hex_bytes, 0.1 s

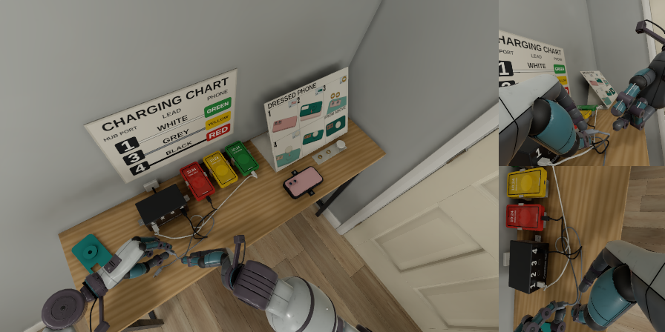R -96 798 150, -93 35 9, 35 85 39, 12, tips 21 36 153, 23 81 155, 8 54 93. L -178 803 169, 63 70 33, -25 58 -78, 0, tips 22 -45 153, 24 -70 155, 9 -56 80. Base. Camera 926, 8 86 51, 100 -9 0

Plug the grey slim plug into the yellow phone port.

8267FB8138027F77EEE7B800800800800800800800800800800800800800800800FFD80080080080080080080080280D800800800
